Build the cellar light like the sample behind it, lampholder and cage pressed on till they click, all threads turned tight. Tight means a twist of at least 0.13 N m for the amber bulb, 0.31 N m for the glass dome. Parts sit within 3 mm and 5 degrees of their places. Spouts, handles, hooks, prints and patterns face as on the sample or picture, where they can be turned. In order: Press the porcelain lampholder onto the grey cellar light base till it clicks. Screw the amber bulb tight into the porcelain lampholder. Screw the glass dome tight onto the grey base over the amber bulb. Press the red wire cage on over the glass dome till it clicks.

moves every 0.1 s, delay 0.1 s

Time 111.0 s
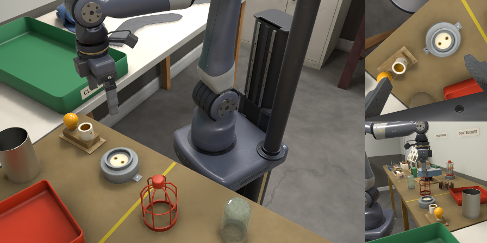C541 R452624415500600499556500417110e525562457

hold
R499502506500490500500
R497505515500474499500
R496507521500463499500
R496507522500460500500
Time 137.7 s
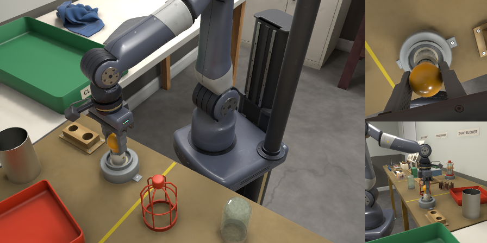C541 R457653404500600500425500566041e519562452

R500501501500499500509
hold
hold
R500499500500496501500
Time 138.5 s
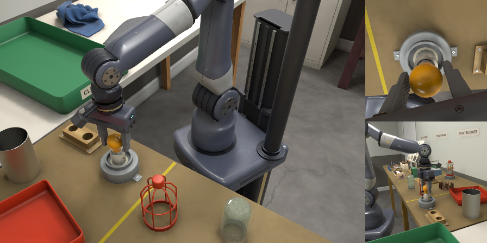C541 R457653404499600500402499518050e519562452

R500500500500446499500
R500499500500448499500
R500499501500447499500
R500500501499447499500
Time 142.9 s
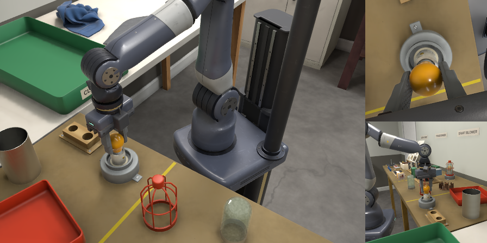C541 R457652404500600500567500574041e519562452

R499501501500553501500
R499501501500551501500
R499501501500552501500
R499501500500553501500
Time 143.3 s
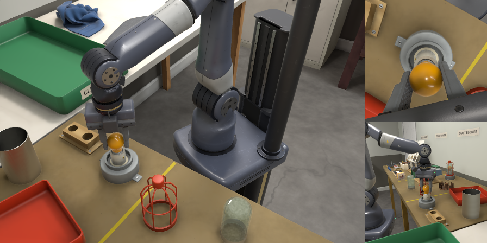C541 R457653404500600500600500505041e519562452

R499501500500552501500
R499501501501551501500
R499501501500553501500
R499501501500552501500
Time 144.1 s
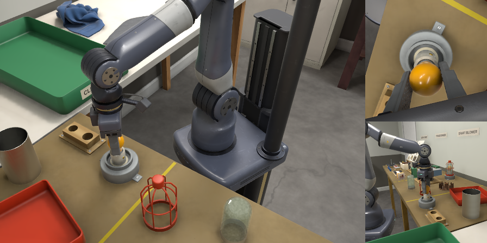C541 R457653404500600499504499400041e519562452

R500501501501553500500
R500501501501552500500
R500501501501553501500
R500501501500551501500
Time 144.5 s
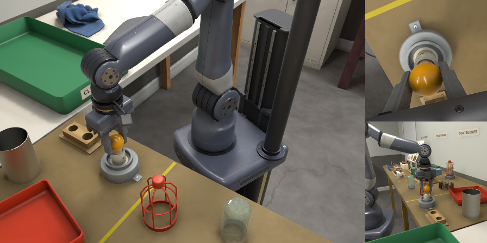C541 R457653404500600500425500434042e519562452

R500501501500543500500
R500501500500535500500
R499501500500524500500
hold
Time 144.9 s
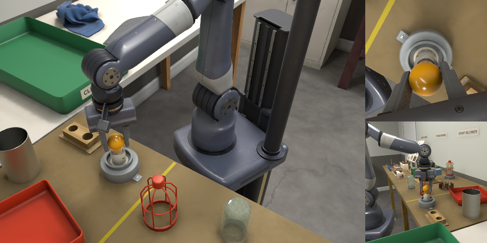C541 R457653404500600500404500471042e519562452

hold
R500501500500505500515
hold
hold
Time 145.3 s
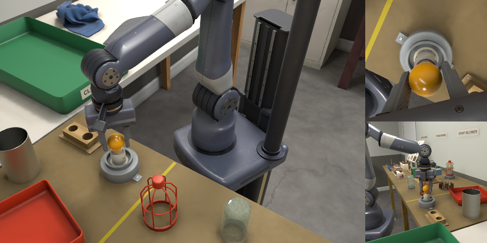C541 R457653404500600501403500475049e519562452

hold
hold
hold
R499484501500490500528
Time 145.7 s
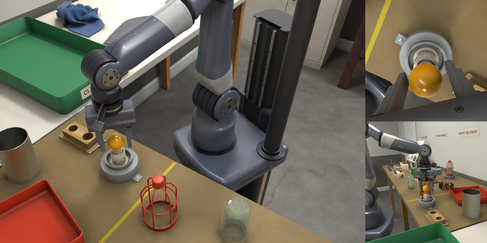C541 R457653404500600500402500478056e519562452

R500468500500479500500
R504462498499474500500
R509464495500473500500
R521473487500471500500
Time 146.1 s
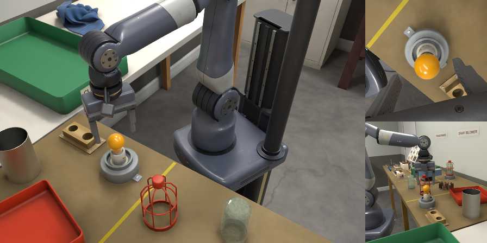C541 R459641403500600500414500450083e522562454

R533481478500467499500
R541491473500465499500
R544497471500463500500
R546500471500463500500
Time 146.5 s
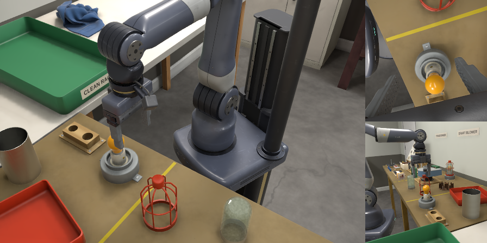C541 R473633393499600500450500414084e526562458

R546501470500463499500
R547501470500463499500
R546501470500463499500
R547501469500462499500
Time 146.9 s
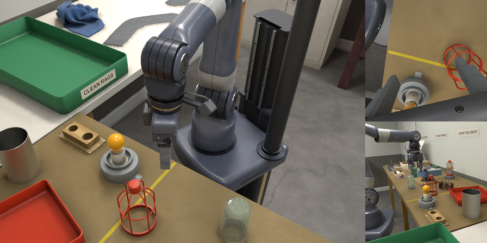C541 R494634380499600501503501400084e525562457

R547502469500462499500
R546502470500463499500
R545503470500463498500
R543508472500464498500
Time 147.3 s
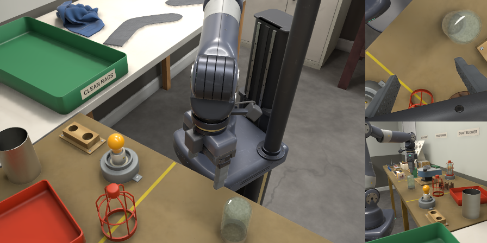C541 R514634366499600501558501418084e524562450

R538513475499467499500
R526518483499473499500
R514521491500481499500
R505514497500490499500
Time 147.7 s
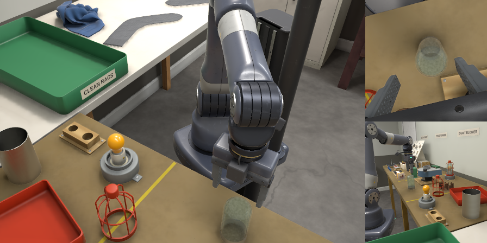C541 R528640357500600501588501452084e526564440

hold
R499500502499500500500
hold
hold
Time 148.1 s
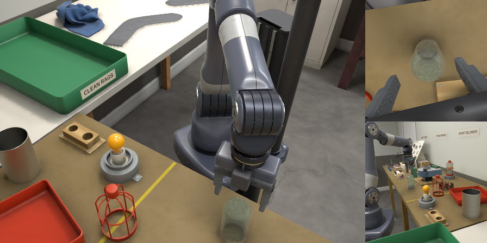C541 R529643356500600500591500458084e526564438

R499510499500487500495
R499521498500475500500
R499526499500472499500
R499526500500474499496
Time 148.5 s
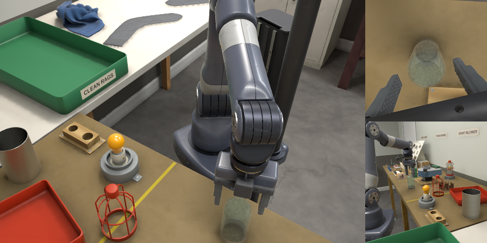C541 R529649355500600500598500481079e526564436

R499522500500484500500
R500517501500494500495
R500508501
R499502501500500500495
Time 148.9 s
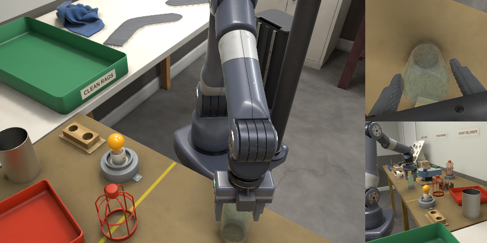C541 R529658355500600500600500500070e526565432

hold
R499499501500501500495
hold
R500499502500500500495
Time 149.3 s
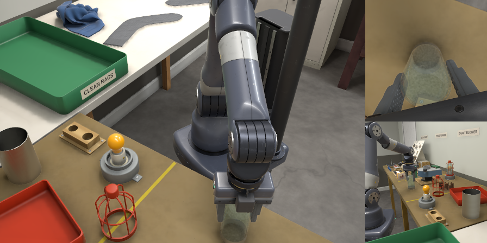C541 R529658355500600500600500500060e526565432

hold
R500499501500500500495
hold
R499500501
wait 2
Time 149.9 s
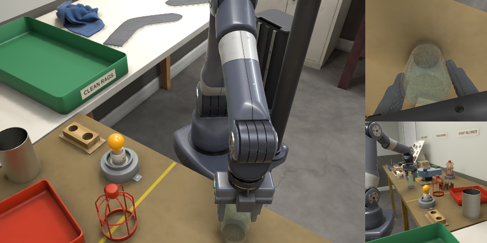C541 R529658355500600500600500500059e526565432

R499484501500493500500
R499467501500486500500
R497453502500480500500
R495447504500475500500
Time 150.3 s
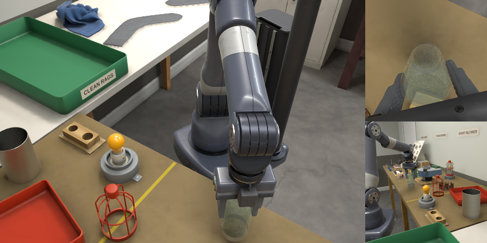C541 R529651355500600500599500510059e526565435

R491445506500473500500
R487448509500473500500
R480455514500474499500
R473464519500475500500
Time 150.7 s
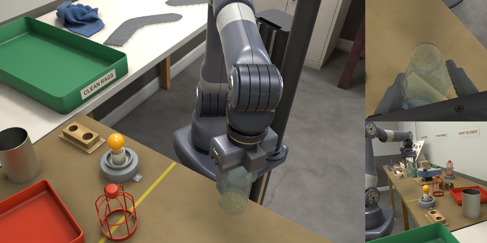C541 R524626358500600500586500552059e525563444

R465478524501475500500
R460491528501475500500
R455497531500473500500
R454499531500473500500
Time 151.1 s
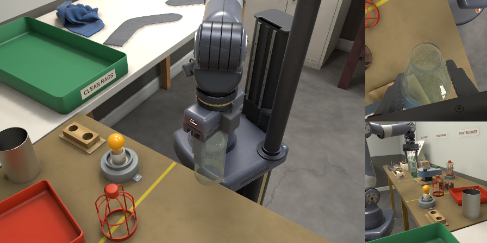C541 R511618367500600500564500577059e524562451

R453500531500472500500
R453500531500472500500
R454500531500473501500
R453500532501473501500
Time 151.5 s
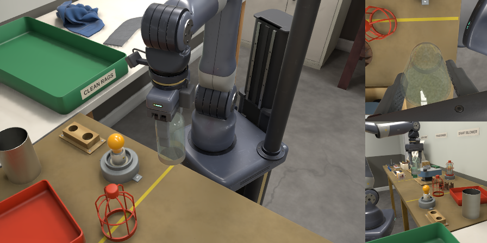C541 R491618381501600500528500596059e526562458

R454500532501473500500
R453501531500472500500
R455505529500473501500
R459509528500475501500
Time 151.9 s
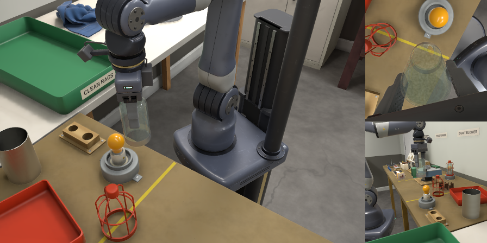C541 R471618394501600500486500599059e526562458

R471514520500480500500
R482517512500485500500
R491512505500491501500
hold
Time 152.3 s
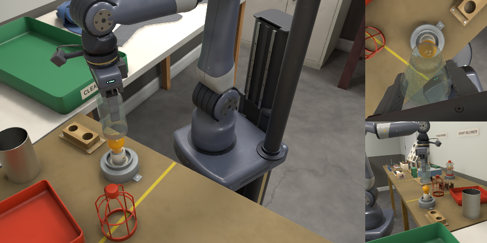C541 R458623403500600500457500590059e524562456

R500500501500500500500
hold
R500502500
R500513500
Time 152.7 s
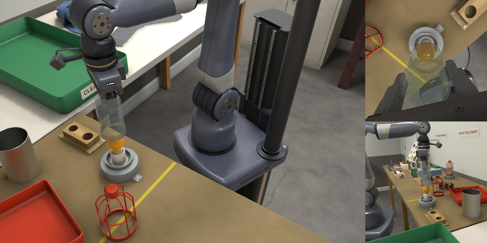C541 R457624404500600500455500589059e524562456

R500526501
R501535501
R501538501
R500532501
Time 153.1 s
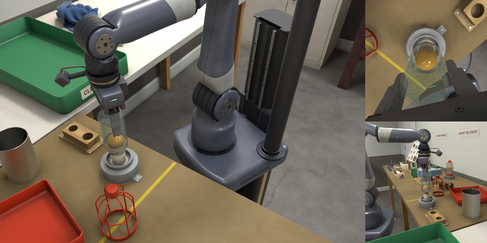C541 R458637404500600500455500589059e523562455

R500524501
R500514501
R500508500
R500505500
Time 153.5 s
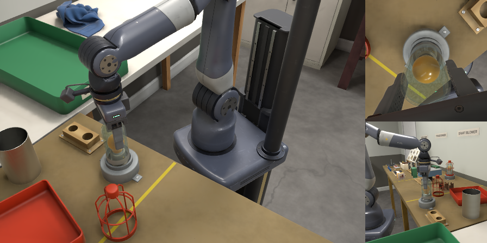C541 R457646404500600500455500589059e521562454

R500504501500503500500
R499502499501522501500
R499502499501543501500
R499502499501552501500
